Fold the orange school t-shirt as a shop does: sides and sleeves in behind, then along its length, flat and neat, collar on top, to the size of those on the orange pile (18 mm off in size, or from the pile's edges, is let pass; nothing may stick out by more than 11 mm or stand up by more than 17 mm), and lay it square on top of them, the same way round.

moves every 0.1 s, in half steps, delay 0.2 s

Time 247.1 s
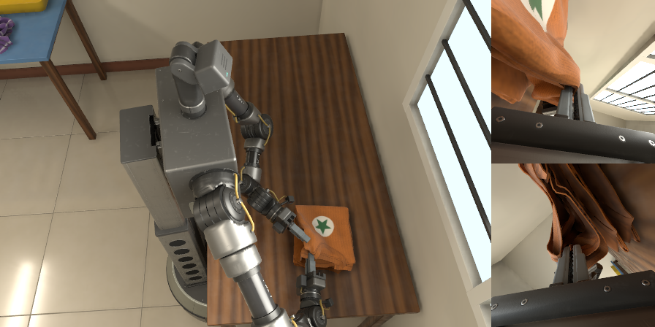C557 R539835370508513599455589492003e510763283 L537826378573517434513402488005e496804485

hold
hold
L498498501500500500510
L498498501500500500505
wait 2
L500500500500500500497
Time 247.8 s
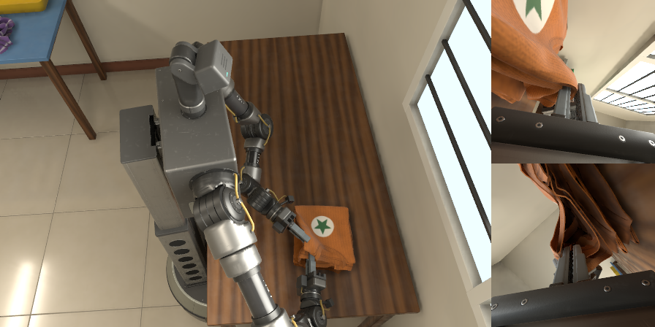C557 R539835370509514599455589492003e510763283 L537826378573518434513402488010e496804485

hold
L500500500500500500497
hold
R500500500
hold
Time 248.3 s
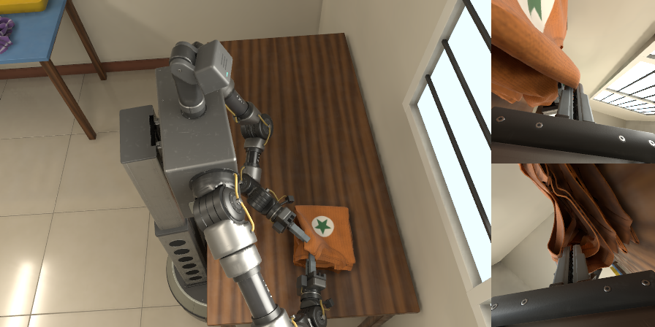C557 R539835370509514599455589492003e510763283 L537826378573517434513402488003e496804485

hold
R504502498496498495500 L498500501500500500506
R507502497494496492500 L498500501501500502500
R512504497491496491500 L496500500
R514506496491496489500 L496500500501500502500
R515508495490494487500 L496500500503500501500
R516510493487494486500 L496500500503500503500
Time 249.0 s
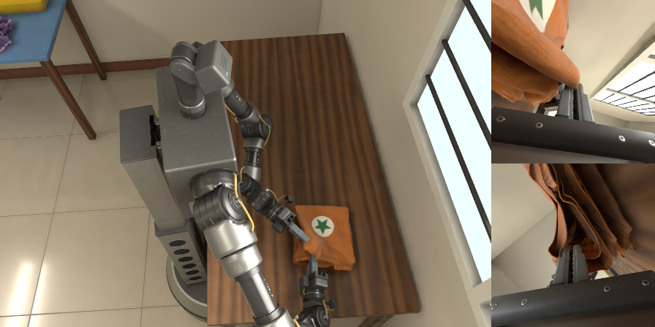C557 R541836369507518598460591486003e511762282 L537826378573518434514402488004e496804485

R516510493486494484500 L495500498
R516510493486492484500 L495500498502500504500
R516510493487492486500
R516510493487494486500 L496498500503500501500
R515512493489494485500 L496500500503500503500
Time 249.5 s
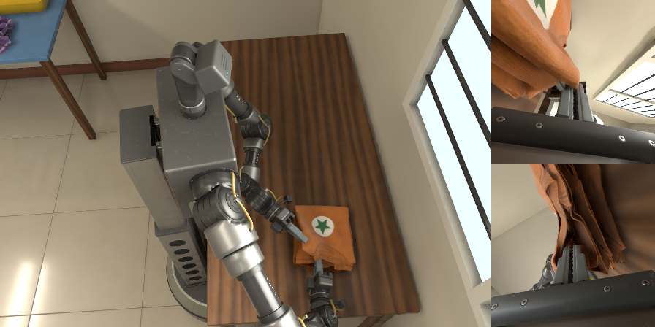C557 R545839367504528596474593474003e515759283 L535826378572522435516402486004e496805485

R513510494490494487500 L496500500
R511508495491496489500 L496500500501500502500
R509506496492496493500 L496500500
R504504498496498495500
R502502499
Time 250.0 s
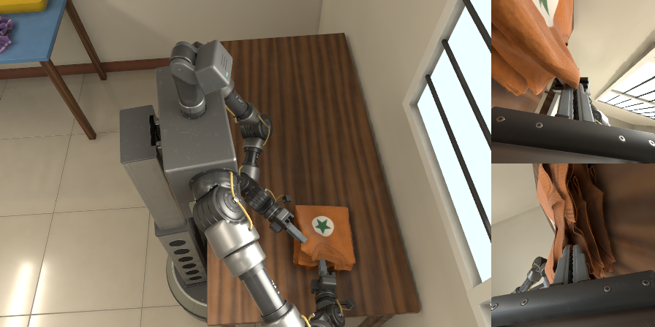C557 R549841365503536593487592464003e518756284 L534826378572524435518403484004e495805484

hold
hold
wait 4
R500500500498498496500 L498504501503500501500e505496498
R500502500495496494500 L496508500503500503500
R502504499492494493500 L496510500504500505500
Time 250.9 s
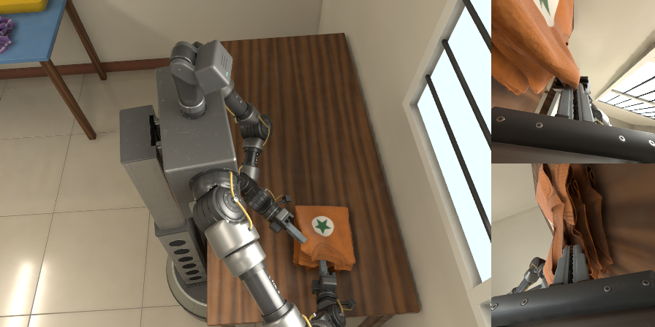C557 R549842365503538593488592463003e518756284 L534826378572524435518403484004e495805484

R502506499491494491500 L493512499504500505500
R502506499493494490500 L493514499505500506500
R501504497494494492500 L494516501505500506500
L496518500505500506500
L494522501505500506500
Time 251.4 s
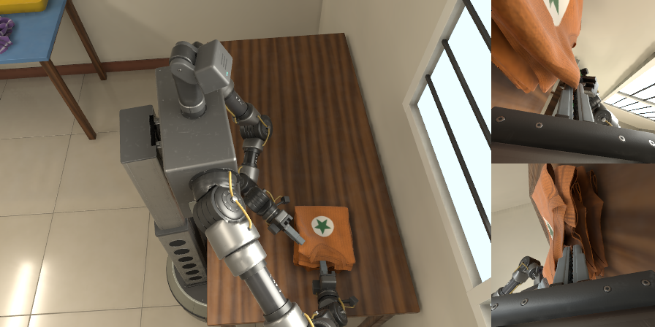C557 R550843365502543590498590457003e520755284 L533829377571530436522405480004e495805484

L493522499505500506500
L495522498508500507500
L495522498508500507500
R500502500 L496522500505500506500
L497522499504500505500
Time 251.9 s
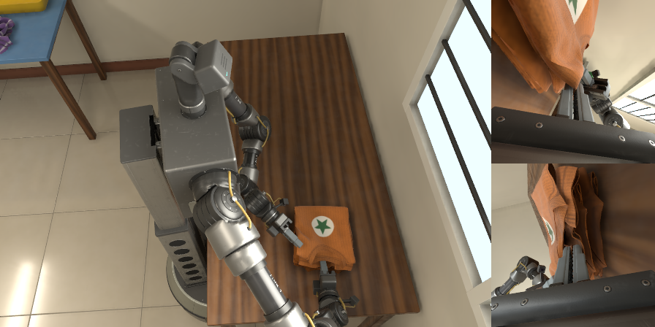C557 R550843365501544590499590456003e520754284 L531835377569538438528407475004e494805483

L498520501504500505500
R500500500 L498516501504500505500
L498514501504500505500e505498498
hold
hold
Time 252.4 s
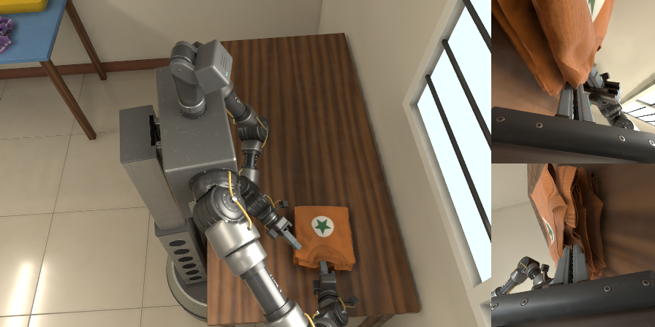C557 R550843365501544590499590456003e520754284 L531841377567543440532410471004e493806483

L500500500
hold
R500500500500500500510
hold
R500498500
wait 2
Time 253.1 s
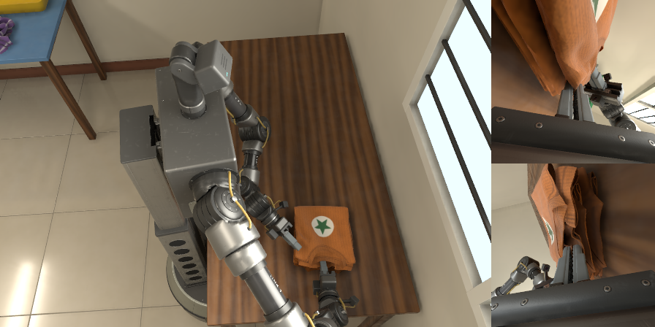C557 R550843365501543590499590457009e520754284 L531841377567544440532410470004e494805482

R500504500
hold
hold
R499502498
R500500491497500499500
R500498485496500500500
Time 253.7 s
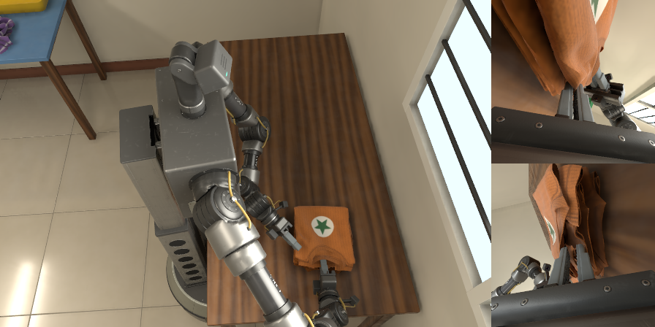C557 R550842365502543590499590457013e520754284 L530841377567544440532410470004e494805482

R500494476
R498492472496500502500
R498490472496500500500
R498488470496500500500
R495488469496500500500
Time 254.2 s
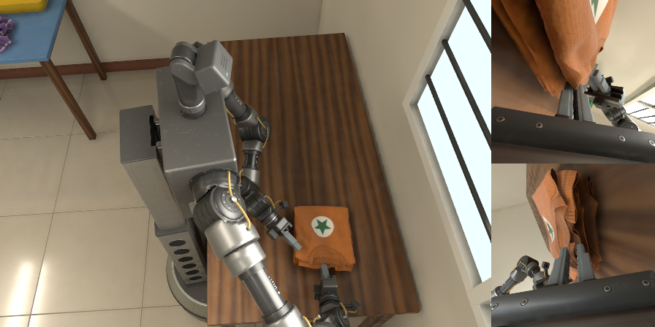C557 R550841359501546589499589454013e519751282 L531841377567544440532410470004e494805482

R494488468496500500500
R492488468496500500500
R491488469496500500500
R487490471
R487490471496500500500
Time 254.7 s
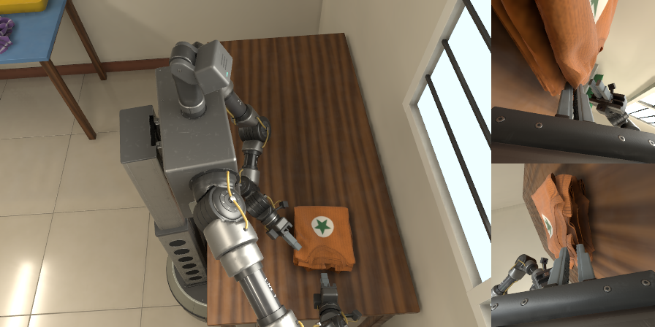C557 R548838351502550587499587450013e515745278 L531841377567544440532410470004e494805482

R486490473
R485490476498500501500
R485492481498498501500
R488494483
R493496490498500501500
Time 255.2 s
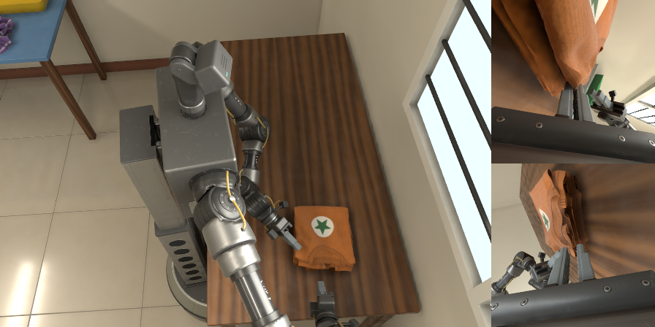C557 R544835343502552585499585448013e510741274 L531841377567544440532410470004e494805482

hold
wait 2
L499502498
L498502496
L498502495
L498504495
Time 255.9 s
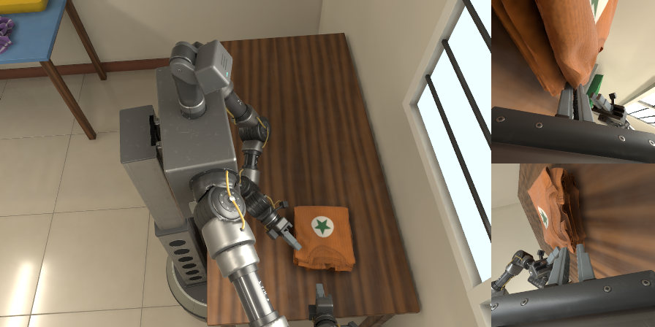C557 R543835342501553585499585447013e508739273 L531841377567544440532410470004e494805482

hold
L498500501
hold
hold
hold
L500500500500500500516
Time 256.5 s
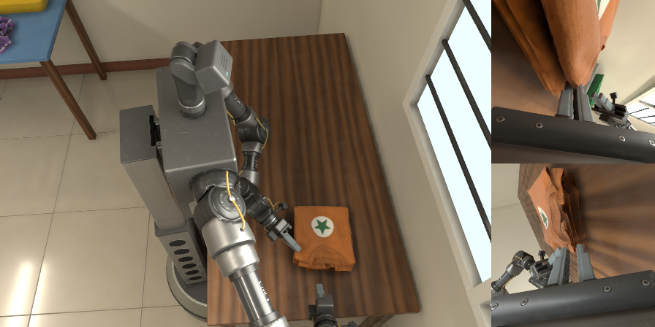C557 R543835342501553585499585447013e508739273 L530842376567544440533410470004e493806481

hold
hold
hold
L496500502
L490500502
L484500503501500502500
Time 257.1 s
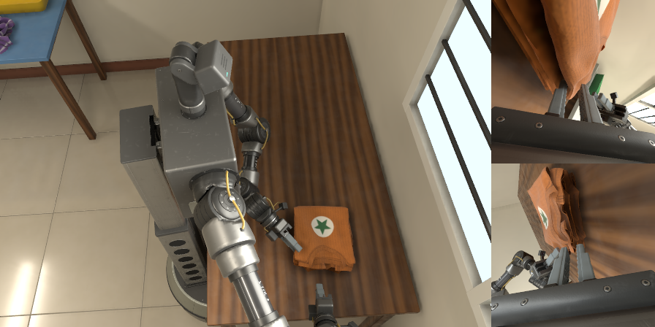C557 R543835342501553585499585447013e508739273 L530842376567544440533410470020e493806481

L477498504
L474498505501500502500
L472498506
L473496508501500502500
L475494507
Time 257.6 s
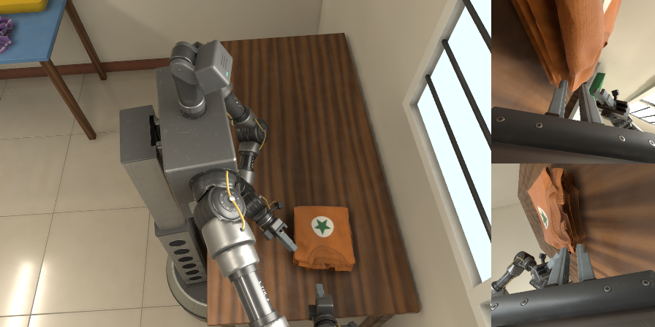C557 R543835342501553585499585447013e508739273 L525842377566545440534411470020e491807482

L477494508503500501500
L480496509
L485496507
hold
hold
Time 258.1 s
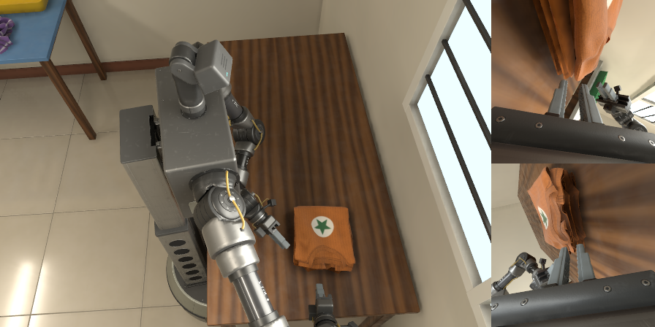C557 R543835342501553585499585447013e508739273 L519841379566547441535412468020e488808482

hold
R502496499495500498500 L499488503504502500500e513494499
R504490498489502496500 L497478508512506501500e522490501
R504484498487502495500 L495472513516508502500e524488505
R503482497484502494500 L497470519517508499500e523488503
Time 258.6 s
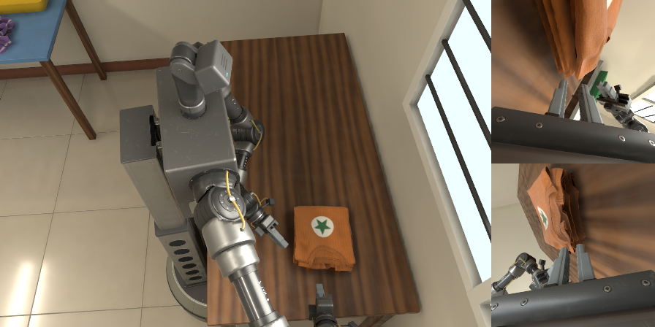C557 R543835341502554584499584446013e508739273 L518839379565548441534412467020e488808482

R505480496481502493500 L499468522518508501500
R505480496480502494500 L502466523520510500500
R506480495480502494500 L506466528522510501500
R506478495480502494500 L508466532524510500500
R506476495479502492500 L508468533524512500500e555460482
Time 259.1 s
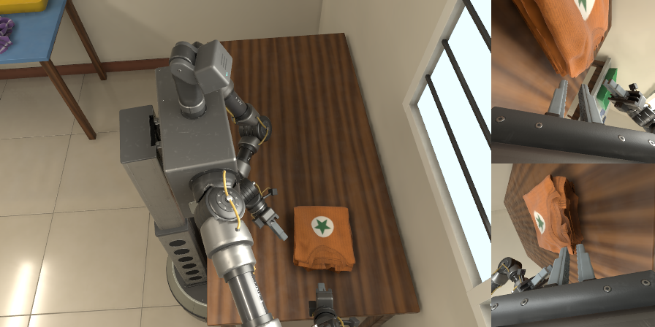C557 R545830340507566575502575434013e503733270 L517831384560557444531419451020e495805484

R506478495477502493500 L507470534524512500500e607418465
R509478496477502493500 L513474543527512501500e625388470
R511478495475502494500 L521476552529512500500e594408504
R508478494474502492500 L523476556529512500500e540460541
R507474497474504490500 L522476558529514500500e507496560
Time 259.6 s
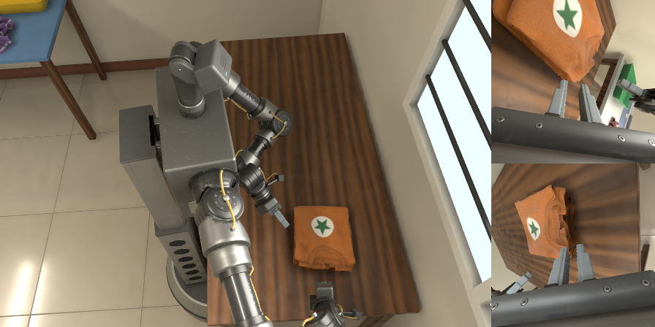C557 R547824339513579560505559420013e498728268 L519823394554569452525432431020e516788479

R507474497474504490500 L523478562529514500500e487516563
R509478496474502492500 L525482561529512500500e485514555
R511480495475502494500 L529486559529512500500e495502542
R511482495475504494500 L532492556527512501500e503492531
R510482493474504492500 L532492556524512500500e506488528
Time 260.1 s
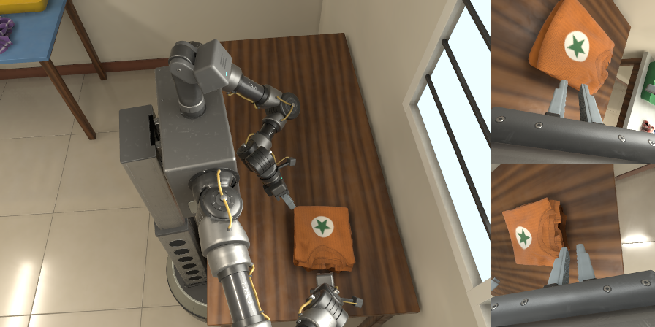C557 R549818337521589541507540409013e498726268 L525817408549579464516451414020e520785493

R509482496477502493500 L529492555524512500500e508486527
R507484497480502494500 L527494551524512500500
R509484496480502494500 L528496549522510501500
R506488495480502494500e548494518 L529498544520508500500
R507488497482502495500 L526498539519508498500
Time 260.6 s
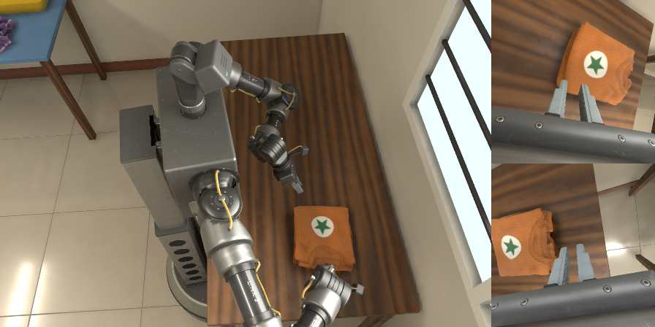C557 R552813336529594518506517402013e506727271 L534815424545587480504475403020e521782501

R507488497485502496500 L523498536517508499500
R505492498487502495500 L520498530513506501500
R502494499 L513500518509504500500
R502498499496500500500 L505500506
hold
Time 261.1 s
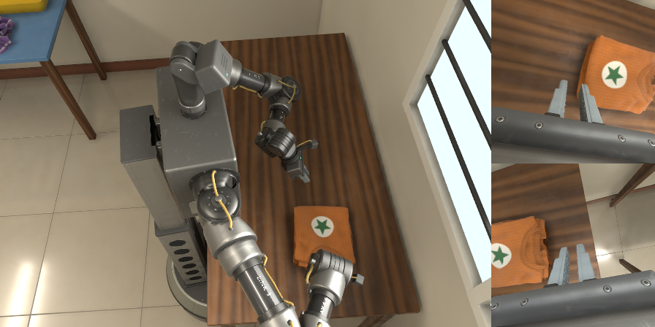C557 R553810335534594503505502400013e517726276 L540814434544589491497491400020e522780506

hold
R494504525499498503500
R488510551499496507503
R486516567500494509500e587496562
R485520575499492512505e599484578
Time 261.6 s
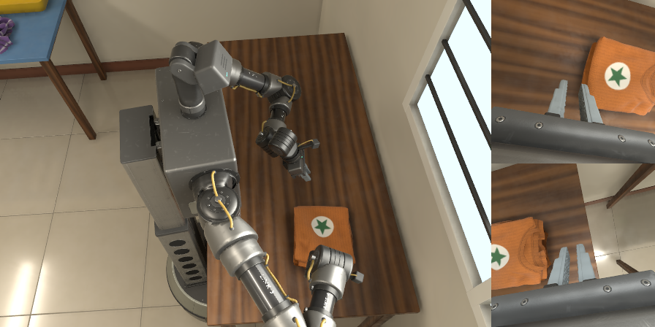C557 R553810336533594502506500400013e521726278 L541814435544589492496493400020e522780506

R482520578497492512500e607482597
R480524581497492512507e603486612
R478528582498490514500e584500609
R479532580498490514503e565516600 Le495506502
R481534574498490514500e551528589
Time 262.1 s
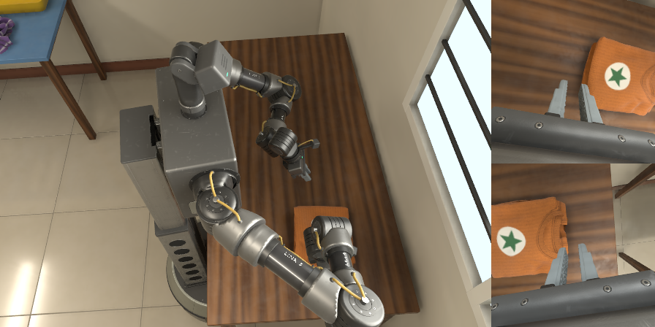C557 R549815356524597502513499401020e547723301 L541814435544589492496493400020e522780506

R483536569498490516500e536528580
R483538560498490516500
R484538553499490513504
R487534545499490512500
R489532538499492512500
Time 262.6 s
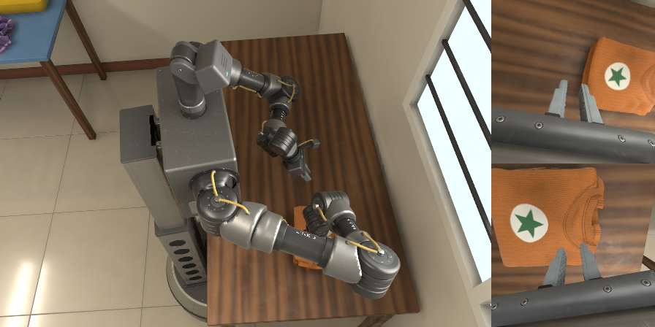C557 R544825375510600501522499402023e560730325 L541814435544589492496493400020e521781506

R491528528500494509500
R492528521501496506500
R496528511500496504500
R499530503
R500530500500500500500
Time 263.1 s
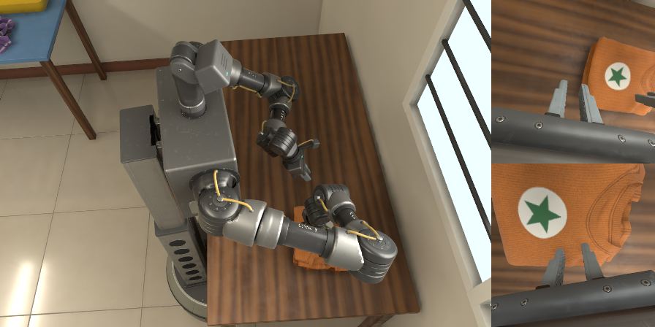C557 R541833385500600500528500404027e563737335 L541814435544589492496493400020e521781507

R500528500
R500526500
R500522500
R498518501
R500516500
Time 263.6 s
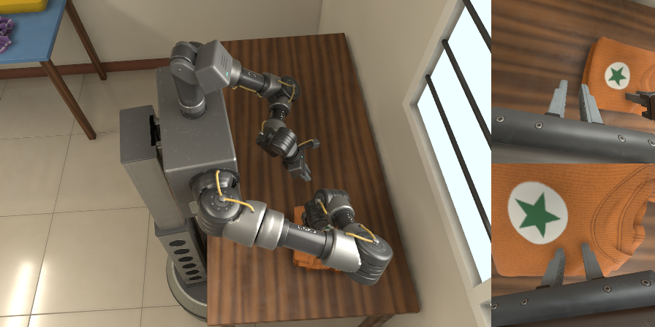C557 R541841385500600500529500404027e561743335 L541814435544589492496493400020e521781507

hold
hold
hold
R500486500
R500468500e509470505
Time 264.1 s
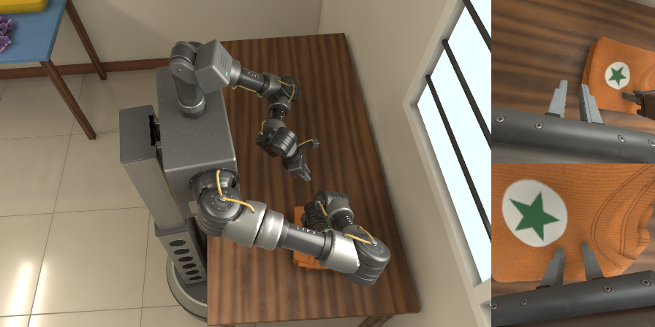C557 R541844385500600500529500404027e561745335 L541814435544589492496493400020e521781507

R499458503
R497452503
R496454506
R496462506
R498476505
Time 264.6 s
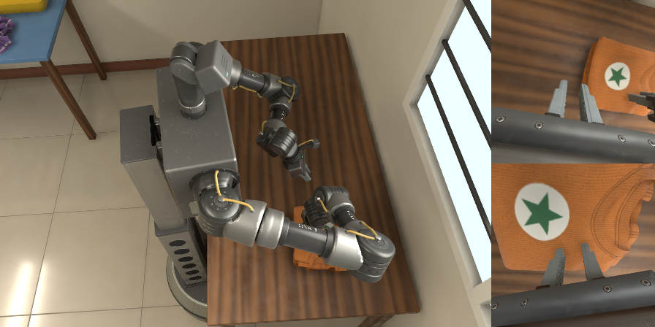C557 R541836386500600500529500404027e563739336 L541814435544589492496493400020e521781507

R498484505
hold
R499498503
hold
hold
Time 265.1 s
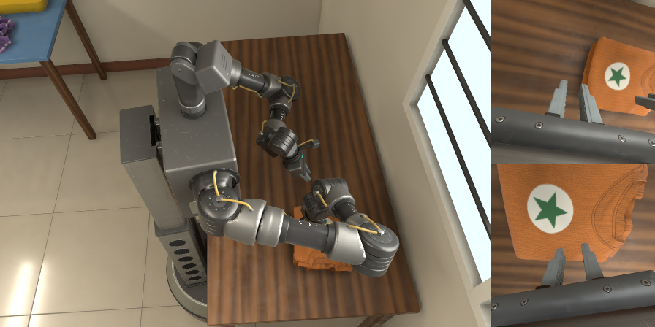C557 R540829387500600500529500404027e564734338 L541814435544589492496493400020e521781506

R497502512
R492504526
R488504536
R487506543
R484506547
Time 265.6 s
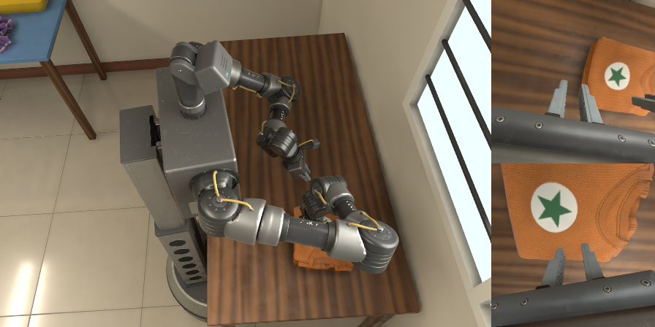C557 R540830390500600500529500404027e564735341 L541814435544589492496493400020e521781506

R483506545
R486506537
R489506529
R495502518
hold
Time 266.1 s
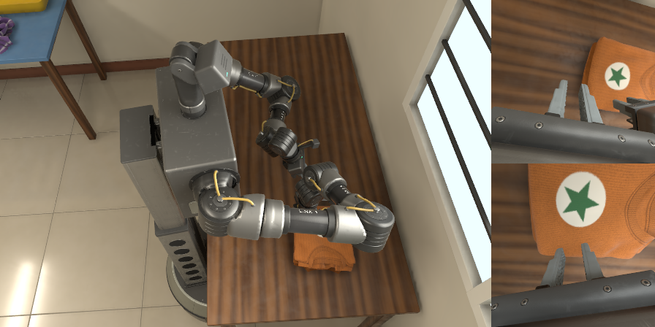C557 R536831401500600500529500404027e566738354 L541814435544589492496493400020e521781506

hold
hold
R495512502500506500500
R492524506500510500500
R490530507500510500500
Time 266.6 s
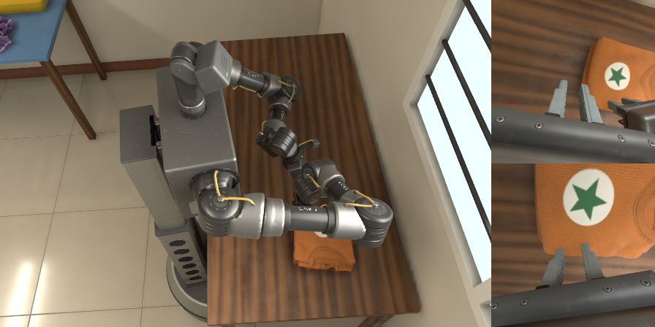C557 R535832403500600500529500404027e566738357 L541814435544589492496493400020e521781506

R493528503500510500500e495520509
R495528502500508500500
R495526502500504500500
R496524502500502500500
R498522501500502500500
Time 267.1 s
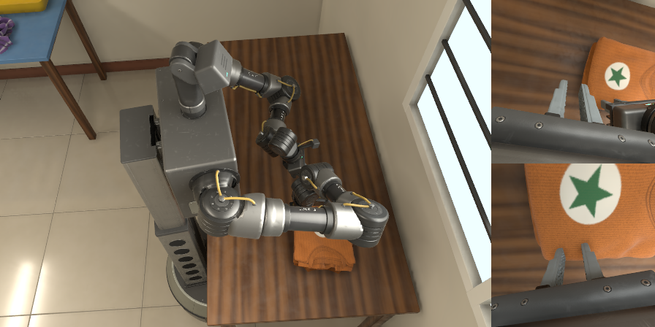C557 R533838404500600500521500402027e564744359 L541814435544589492496493400020e521781507

R498518501
R498516501
hold
hold
hold
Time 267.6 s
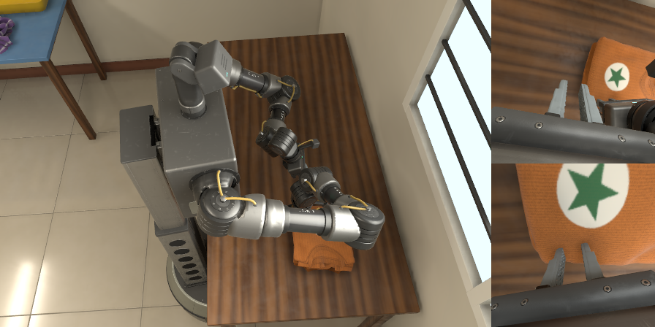C557 R533844405500600500519500402027e563749359 L541814435544589492496493400020e521781507

hold
R500492500
R502480499
R503474497
R501472493
R504472489500498500500
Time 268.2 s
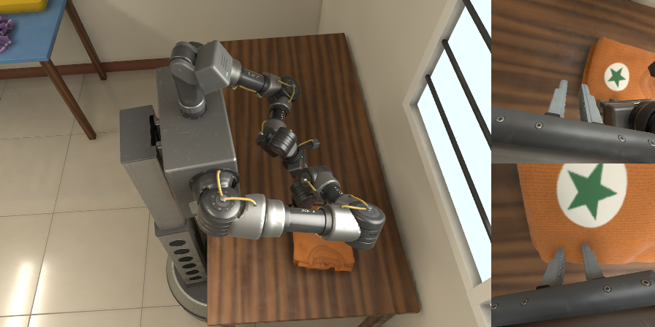C557 R533843405500600500520500402027e564747359 L541814435544589492496493400020e521781507

R507472486500496500500
R507476481500496500500
R507484477500494500500
R507492477500494500500
R509498476500494500500
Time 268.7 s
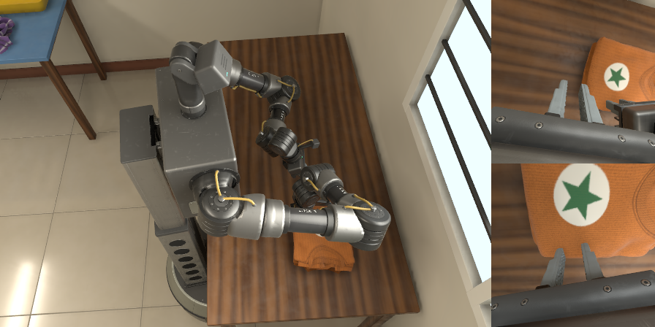C557 R534835401500600500521500402027e565741355 L541814435544589492496493400020e521781507

R509506476500494500500
R509512476500496500500
R508518479500496500500
R508524483500496500500
R505528487e494514487
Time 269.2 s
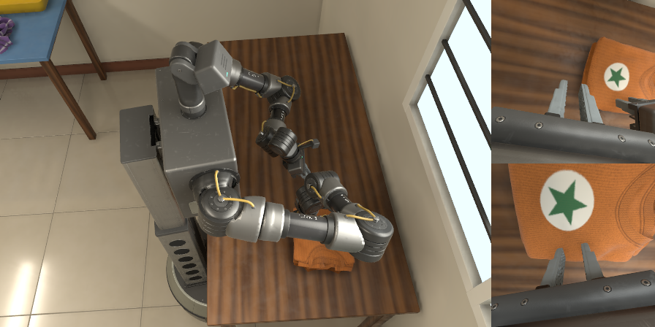C557 R536836395500600500527500404027e564741348 L541814435544589492496493400020e521781507

R502528490500498500500
R502526495
R501524497
R499516498
hold
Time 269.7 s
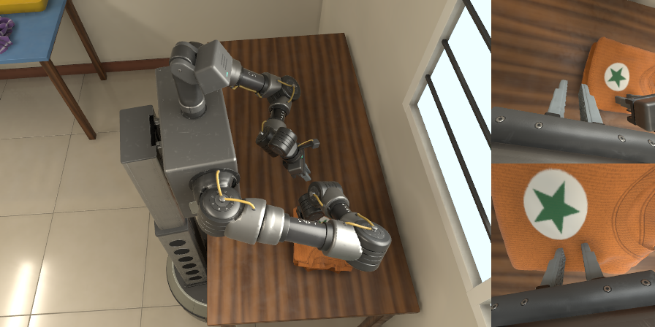C557 R538843392500600500529500404027e563745344 L541814435544589492496493400020e521781507

hold
hold
R500490500
R500474500
R501462497
